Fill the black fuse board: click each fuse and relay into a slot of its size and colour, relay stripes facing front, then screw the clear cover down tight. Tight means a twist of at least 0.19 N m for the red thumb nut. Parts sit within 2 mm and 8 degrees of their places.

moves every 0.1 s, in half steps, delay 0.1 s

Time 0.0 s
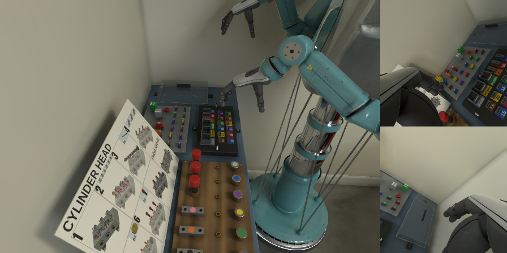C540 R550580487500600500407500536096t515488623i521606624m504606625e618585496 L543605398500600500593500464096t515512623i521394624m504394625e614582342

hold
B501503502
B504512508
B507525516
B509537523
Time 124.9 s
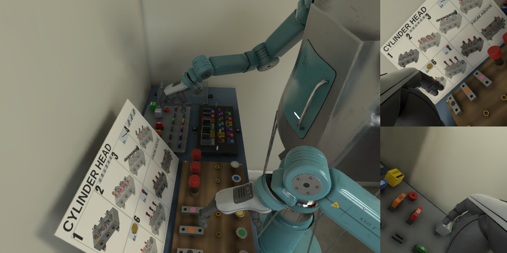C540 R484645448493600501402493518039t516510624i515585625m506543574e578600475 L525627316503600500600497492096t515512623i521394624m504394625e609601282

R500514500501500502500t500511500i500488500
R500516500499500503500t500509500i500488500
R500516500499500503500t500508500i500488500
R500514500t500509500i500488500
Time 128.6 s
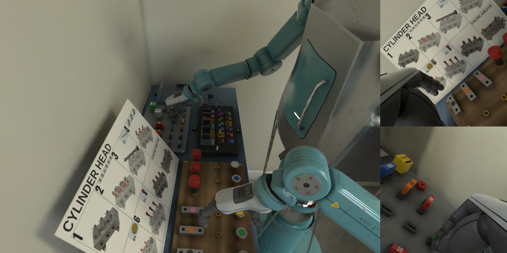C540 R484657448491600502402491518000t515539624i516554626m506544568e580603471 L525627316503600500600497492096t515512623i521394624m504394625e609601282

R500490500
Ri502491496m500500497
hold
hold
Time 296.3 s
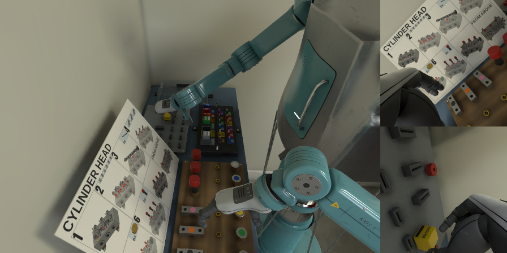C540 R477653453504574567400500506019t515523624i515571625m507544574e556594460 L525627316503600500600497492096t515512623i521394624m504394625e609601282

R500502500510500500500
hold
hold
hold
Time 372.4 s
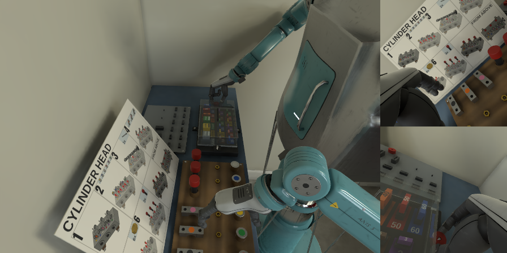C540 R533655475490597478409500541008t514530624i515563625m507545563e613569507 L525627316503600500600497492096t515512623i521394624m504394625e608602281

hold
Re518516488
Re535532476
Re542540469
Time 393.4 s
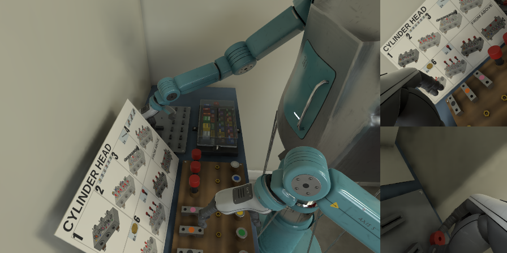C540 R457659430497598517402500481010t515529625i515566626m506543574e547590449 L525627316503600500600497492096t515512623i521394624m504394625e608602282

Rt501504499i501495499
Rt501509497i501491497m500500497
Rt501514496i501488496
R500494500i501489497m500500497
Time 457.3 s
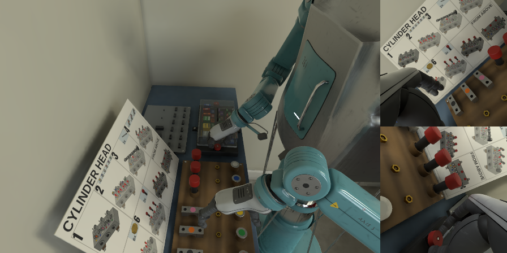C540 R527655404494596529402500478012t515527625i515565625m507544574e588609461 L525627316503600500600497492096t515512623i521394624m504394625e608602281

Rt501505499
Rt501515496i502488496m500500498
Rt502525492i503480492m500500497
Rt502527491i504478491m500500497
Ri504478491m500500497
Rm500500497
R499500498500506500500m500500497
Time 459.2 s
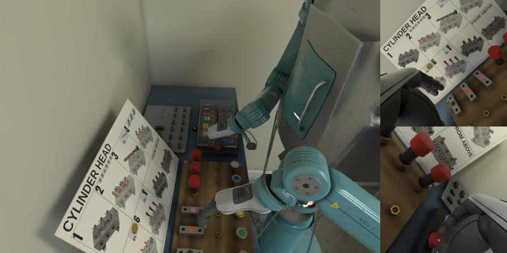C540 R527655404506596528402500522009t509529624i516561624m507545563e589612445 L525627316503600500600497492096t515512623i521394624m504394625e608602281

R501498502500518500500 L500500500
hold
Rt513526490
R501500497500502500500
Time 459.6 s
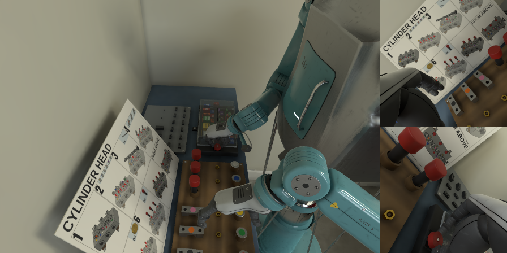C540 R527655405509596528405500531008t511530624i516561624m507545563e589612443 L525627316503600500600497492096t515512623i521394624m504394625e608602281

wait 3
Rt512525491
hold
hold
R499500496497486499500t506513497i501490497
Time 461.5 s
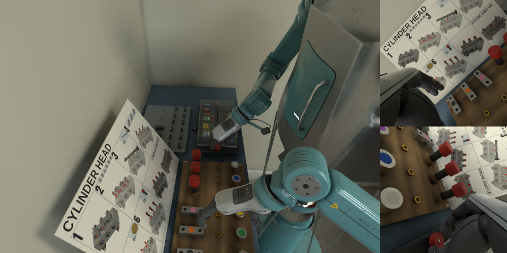C540 R528655403487596526410500457014t515526623i515566625m507545563e587606468 L525627316503600500600497492096t515512623i521394624m504394625e608602281

Rt500497501i500498501
Rt500498501i500497500
R499502506500498500500i500494500m500501503
R499502506t499500500i500498499
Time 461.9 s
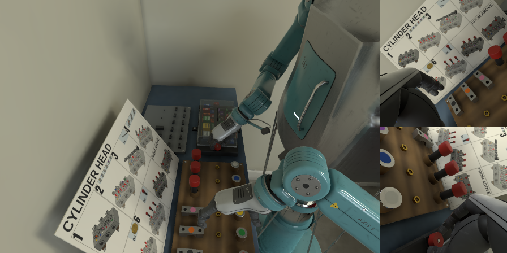C540 R527654403487596526410500457013t517525624i515565626m506543574e587606468 L525627316503600500600497492096t515512623i521394624m504394625e608602281

Rt499509498i501490497m500501499
Rt500519495i503481493m500500497
Rt500524492i504475490
Rm500500497
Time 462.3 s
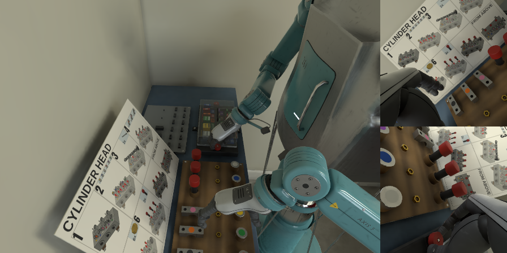C540 R527654404487596526410500456010t518528624i515563625m506544572e587606468 L525627316503600500600497492096t515512623i521394624m504394625e608602281

Ri505475490m500500497
R499502503500502500500m500500497
R499502503502510499500m500500497
R498500501502520499500
R498500501500526500500m500500497
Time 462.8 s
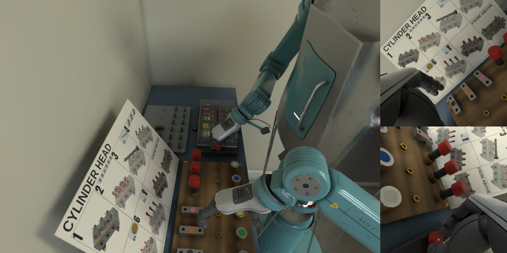C540 R527655404489596527408500461009t518529624i515562625m506544568e587607466 L525627316503600500600497492096t515512623i521394624m504394625e608602281

R498502501500530500500e502510472
R499500503500532500500t501520494i504478492m500500497
R498500504500532500500t502523492i504476490m500500497
R498500501500534500500
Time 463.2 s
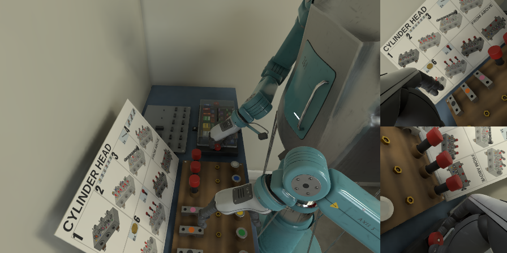C540 R527655404494596528402500479009t515528624i517562625m506544566e588609461 L525627316503600500600497492096t515512623i521394624m504394625e608602281

R500502500502534499500t503521494i500480492m500501498
R498502501502534499500t505522493i500479491
R498500501502532499500t507523492i501478490
R499500503500532500500t508524492i504478491
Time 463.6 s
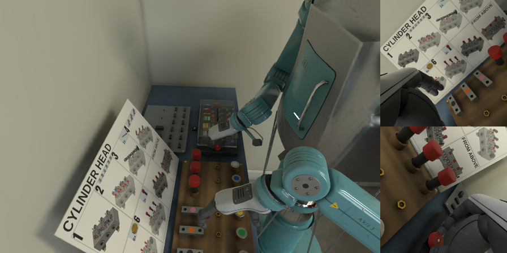C540 R527655404501596529400500503010t513528624i516561625m506545563e589611452 L525627316503600500600497492096t515512623i521394624m504394625e608602281

R501500502500532500500i504479492
R501498502500530500500
R500500500500524500500t510524492i500479491
R502500499500514500500
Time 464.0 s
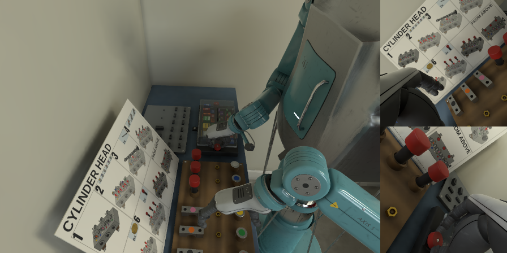C540 R527655404508596528404500528009t511528624i519560625m506545563e589612443 L525627316503600500600497492096t515512623i521394624m504394625e608602282

Rt512525491
hold
Rt513525491i504479492
hold
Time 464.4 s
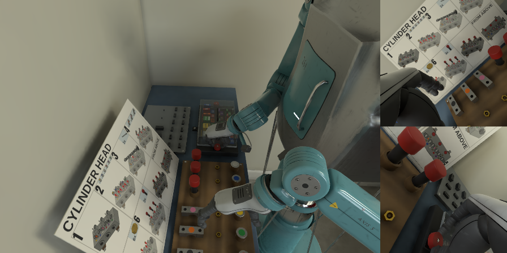C540 R527655405509596528405500531009t513528624i516561625m506545562e589613443 L525627316503600500600497492096t515512623i521394624m504394625e608602282

R499500496
hold
hold
R500500500500500500500
Rt511523492i502478491
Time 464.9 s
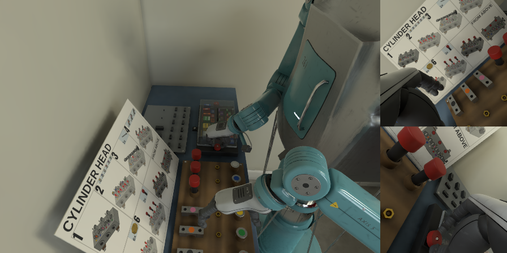C540 R527655405509595529405500531009t514529624i517561625m506545562e589613443 L525627316503600500600497492096t515512623i521394624m504394625e608602281

hold
hold
R500500500500500500500
hold
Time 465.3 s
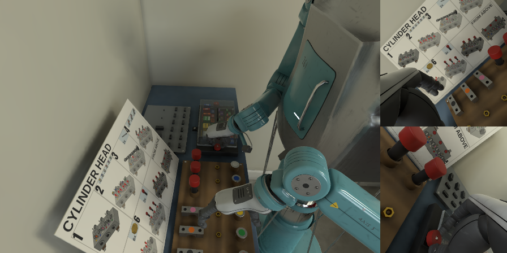C540 R527654405509595530405499530008t516529624i515560625m506545562e589612443 L525627316503600500600497492096t515512623i521394624m504394625e608602281

Ri504480492
hold
R499500498496498501500t507517495i502486495
R498502494493482500500t502505499i500496499
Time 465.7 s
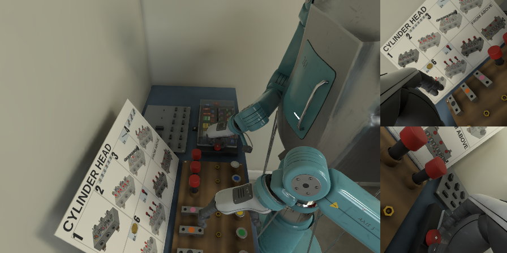C540 R527654405508595531404499529008t517529624i517561625m506545562e589612444 L525627316503600500600497492096t515512623i521394624m504394625e608602281

R499500491494466499500t500499500i499500500
R499488491497474499500t500499500i500501500
R498474494497490499500t500498500i500501500
R499456496t500498499i500501499
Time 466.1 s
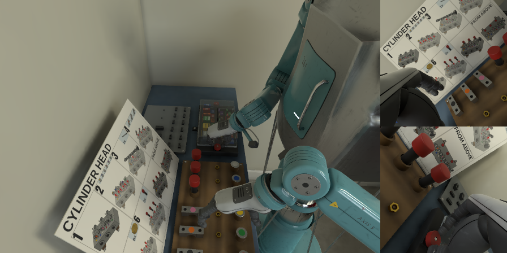C540 R527652404504596529401500513011t516527624i515563625m506545562e589612448 L525627316503600500600497492096t515512623i521394624m504394625e608602281

R498442504t500494500i500507500m500499503
R491432516496500501500t500489500i500513500m500498504
R482430530491498501500t499489501i500514501m500500505e480492528
R469440550484496501500i500510500m500500506
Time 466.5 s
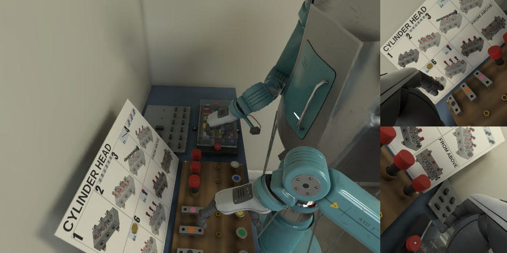C540 R526640406504596526401500513023t516520624i515572625m506543566e588612449 L525627316503600500600497492096t515512623i521394624m504394625e608602281

R459452567478496503500m500500506
R456460574475496503500m500500506
R459462572477496501500
R464468561481496501500
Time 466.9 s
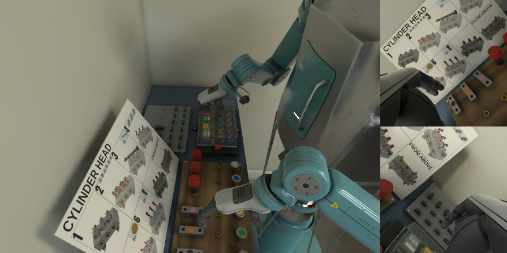C540 R516629421501600509400501509032t515514625i515579625m506544573e586607465 L525627316503600500600497492096t515512623i521394624m504394625e608602281

R471474546485498503500
R480482531489500502500
R489490520494500502500
R494496509
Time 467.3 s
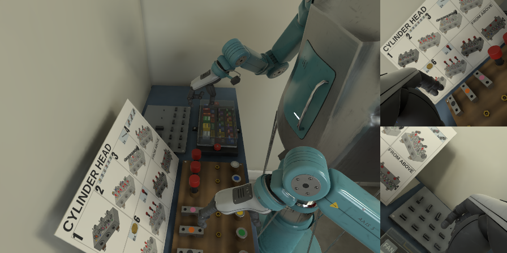C540 R512625428500600500400500508032t515514625i515579625m506544574e587605471 L525627316503600500600497492096t515512623i521394624m504394625e608602281

hold
R500500500500500500500
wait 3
Rt500497501i500505501m499500506
Rt500489501i502514502m499503524
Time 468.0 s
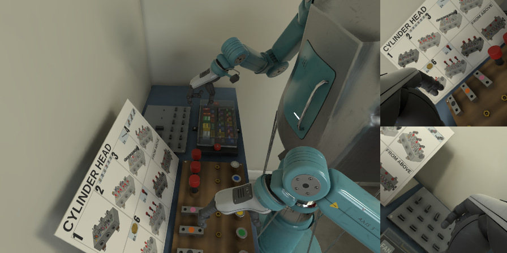C540 R511625429500600500400500508033t515513625i515580625m506544575e587605471 L525627316503600500600497492096t515512623i521394624m504394625e608602281

Rt500480500i504522500m498525544
Rt500478498i506521498m498557544
Rt500484497m499559527
Rm500536507
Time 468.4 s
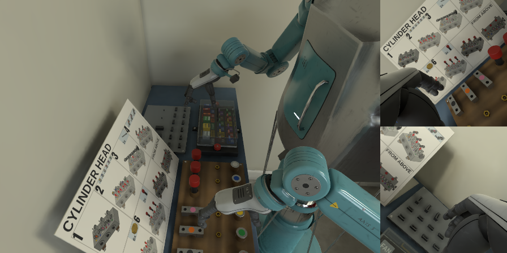C540 R512625429500600500400500508091t515491624i521603625m504591626e587605471 L525627316503600500600497492096t515512623i521394624m504394625e608602281

Rm500516499
hold
hold
hold
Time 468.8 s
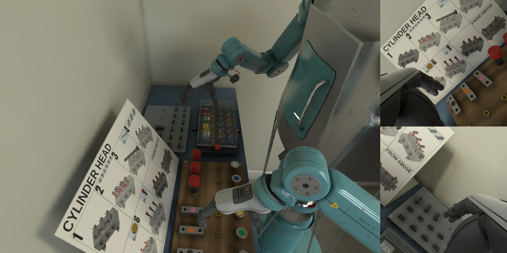C540 R512625429500600500400500508096t515488623i521604625m504606625e587605471 L525627316503600500600497492096t515512623i521394624m504394625e608602281

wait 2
R507506488503496501500t500509501i500496500m500496500
R514512478507492500500t500515501i500491500m500490500
R518516470510488500500t500516501i500489500m500487500
R521516466511488502500t500514500m500487500
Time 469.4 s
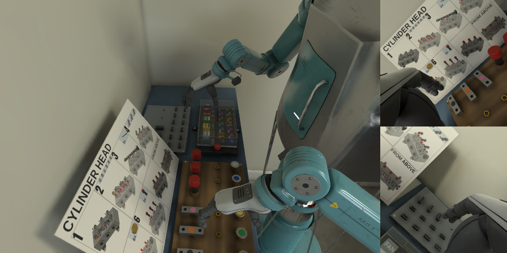C540 R513626426500600504400500504085t515498624i521596627m504600625e587605470 L525627316503600500600497492096t515512623i521394624m504394625e608602281

R522518465513486501500t500514500i500492499m500488500
R522518465513486501500t500514500i500488500m500488500
R521518464513486501500t500513500i500487500m500488500
R521520464513488501500t500504500i500488500m500488500e497504488
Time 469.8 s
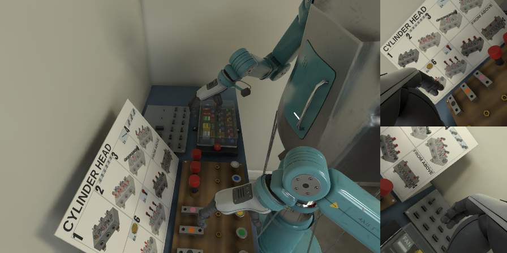C540 R517630420498599512400499495058t515513624i521587625m504586625e588607468 L525627316503600500600497492096t515512623i521394624m504394625e608602281

R522520465513488501500t500502500i500490500m500489500e497504488
R522518465511486502500t500502500i500495500m500495500
R522518465510486500500t500502500i500496500m500497500
R522520465512486499500t500503500
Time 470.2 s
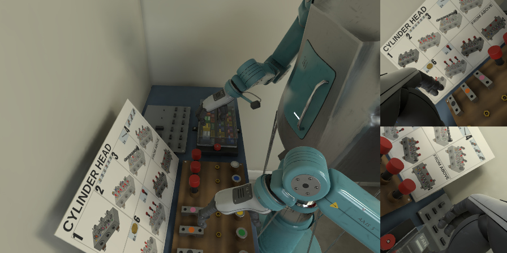C540 R523634411495598521401498484039t515519624i521573625m504573625e587608463 L525627316503600500600497492096t515512623i521394624m504394625e608602281

R521524466514486500500i500497500m500498500
R520526469514486503500t501510498i500492498m500495499
R516532477508490502500t500502500i500499500m500499500
R510538483t500499500i500502500m500501500
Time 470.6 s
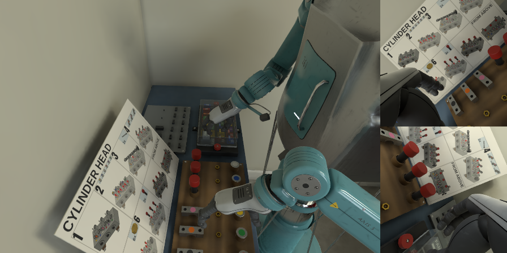C540 R526638405492595529403500475032t515523624i521569625m504571625e588609460 L525627316503600500600497492096t515512623i521394624m504394625e608602281

R506542491
R502544496
R502544499
R500542500
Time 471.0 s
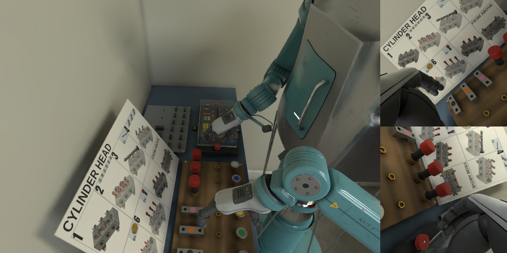C540 R528648403492595531404500473034t515522624i521571625m504572625e591610459 L525627316503600500600497492096t515512623i521394624m504394625e608602281

R500534500
R500524500
R500512500
R500504500
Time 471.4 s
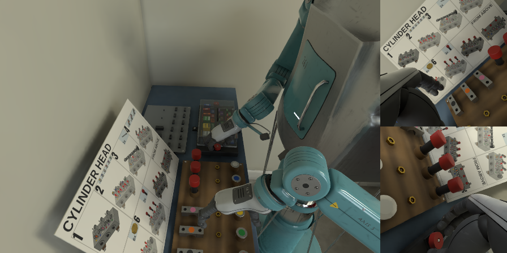C540 R528655403492595530404500473035t515522624i521571625m504572625e592610459 L525627316503600500600497492096t515512623i521394624m504394625e608602281

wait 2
Rt500502500i500498500m500498500
Rt500504500i500496500m500496500
Rm500496500
Rt500503500i500496500m500496500
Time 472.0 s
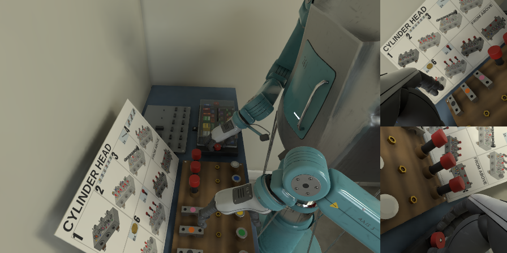C540 R528655403492595530404500473028t515525624i521568625m504569625e592610459 L525627316503600500600497492096t515512623i521394624m504394625e608602281

Rt500503500i500496500m500496500
Rm500496500
Rt500503500i500496500m500496500
Rt500503500i500496500m500496500
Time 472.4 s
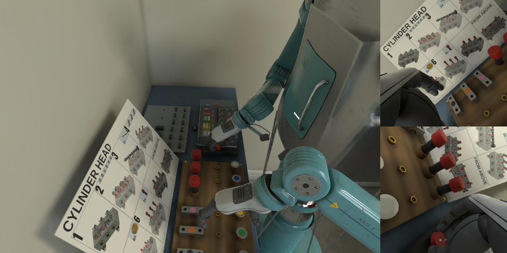C540 R528655403492595530404500473021t516528624i521564625m504564625e592610459 L525627316503600500600497492096t515512623i521394624m504394625e608602281

Rt500503500i500496500m500495500
Rt500508498i500495498m500497499
Rt503530488i499481492m501490495
Rt506547473i498469484m501484491
Rt507551467i498467481m501481490
Ri498466481m501480490
Rm501479490
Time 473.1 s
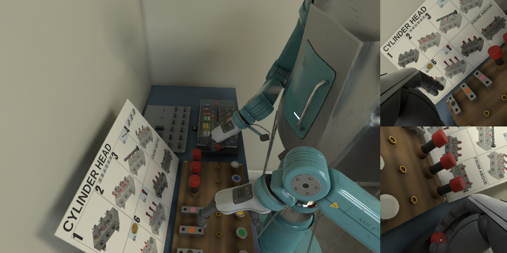C540 R528655403492595530404500473014t516532623i522560624m504562625e592610459 L525627316503600500600497492096t515512623i521394624m504394625e608602281

hold
Rt507550467m497478489
R498500501502506499500
R498500501502512499500
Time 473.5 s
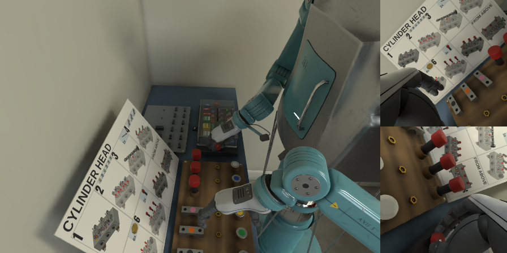C540 R528655403491595530404500473014t516532623i521560624m508562625e592610459 L525627316503600500600497492096t515512623i521394624m504394625e608602281

R496498505500518500500e497504485
R496498505501520502500
R496498505501520502500m506482490
R496498505502522499500
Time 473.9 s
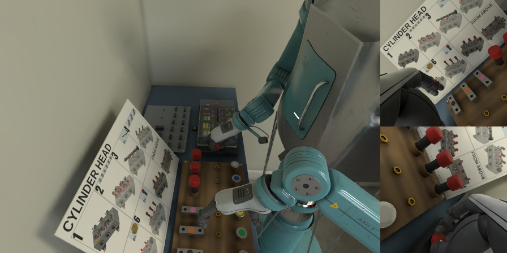C540 R528655403495595531401500485012t514532623i522559624m499560625e592611454 L525627316503600500600497492096t515512623i521394624m504394625e608602281

R495498503502522499500
R498500504503522501500i497469483m498477488
R498498504501522502500
R497498507500522500500t513551466
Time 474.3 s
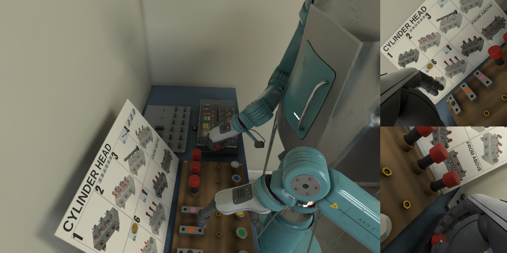C540 R528655402500595531400500500013t510531623i522557624m504563626e592613448 L525627316503600500600497492096t515512623i521394624m504394625e608602281

R496496508502520499500
R497498507502520499500t515551466m506481489
R497498507503520501500
R498496508503516501500
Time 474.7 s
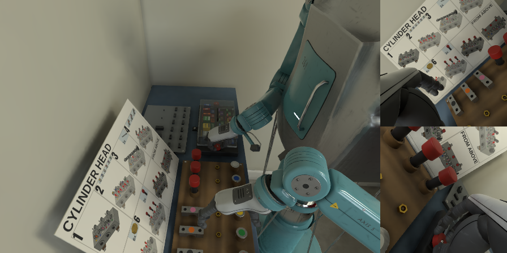C540 R528655402504595531401500512012t509532623i522556623m499561625e592613445 L525627316503600500600497492096t515512623i521394624m504394625e608602281

R498496508502510499500
Rt518551465m505479488
R501500502500500500500
hold
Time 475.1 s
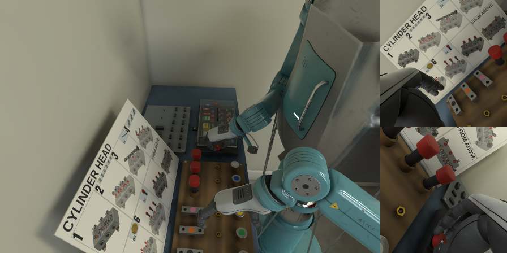C540 R527655402505595531402500518012t508532623i523556623m501562625e592613443 L525627316503600500600497492096t515512623i521394624m504394625e608602281

hold
R500500500
hold
Rt518551464m503477487
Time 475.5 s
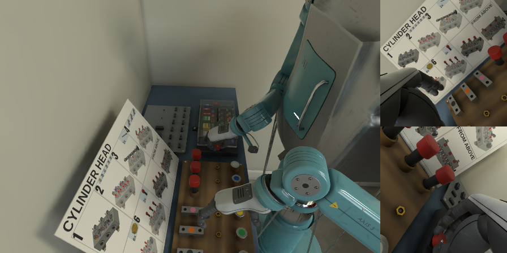C540 R528655402505595530401499517012t509532623i523556623m503562625e593613443 L525627316503600500600497492096t515512623i521394624m504394625e608602281

R498498504502504499500
R497496507503508498500
R498496508503512498500t519551464
R498496508502512499500
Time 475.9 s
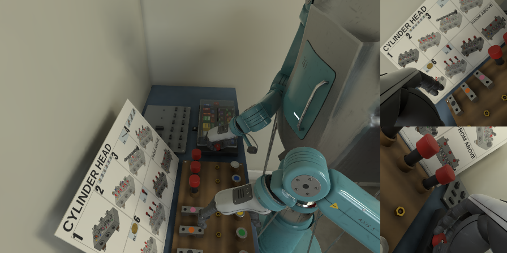C540 R527655402506595531402500520012t509532623i523556623m501562625e592613442 L525627315503600500600497492096t515512623i521394624m504394625e608602281

hold
hold
R501500502500500500500t520552463i497472483
hold
